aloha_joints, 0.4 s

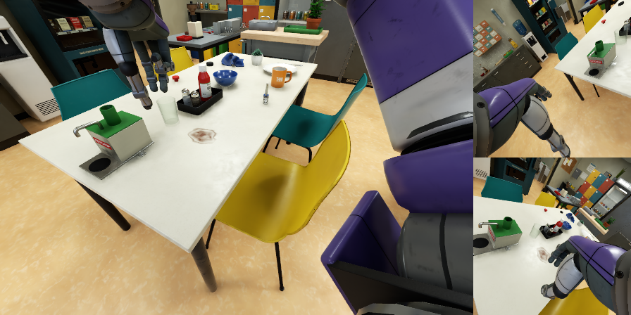R joints 165 37 -99 111 -92 106 -73, 508 -148 276, 0 0 -100, 76 -65 0, 48, tips 15 15 124, 24 78 125, 6 78 125, -10 40 66. L joints 128 62 -51 118 78 -102 49, 497 249 278, 0 0 -100, -100 0 0, 96, tips 15 12 123, 21 -106 124, 4 -106 125, -13 -107 122. Torso joints 253. Base. Head -42 43. Camera 191 -56 400, 54 -49 -68, -67 -74 0
[2.231, 1.088, -0.896, 2.057, 1.369, -1.787, 0.853, 1.00, 0.015, 0.012, 0.123, 0.021, -0.106, 0.124, 0.004, -0.106, 0.125, -0.013, -0.107, 0.122, 2.874, 0.646, -1.728, 1.941, -1.611, 1.850, -1.270, 0.50, 0.015, 0.015, 0.124, 0.024, 0.078, 0.125, 0.006, 0.078, 0.125, -0.010, 0.040, 0.066, 0.253, 0.000, 0.000, 0.000, -0.733, 0.751]

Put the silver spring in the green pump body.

[2.229, 1.084, -0.899, 2.053, 1.364, -1.785, 0.851, 1.00, 0.015, 0.012, 0.123, 0.021, -0.106, 0.124, 0.004, -0.106, 0.125, -0.013, -0.107, 0.122, 2.872, 0.644, -1.729, 1.936, -1.613, 1.848, -1.272, 0.50, 0.015, 0.015, 0.124, 0.024, 0.078, 0.125, 0.006, 0.079, 0.125, -0.010, 0.041, 0.066, 0.253, -0.071, -0.047, 0.056, -0.733, 0.751]
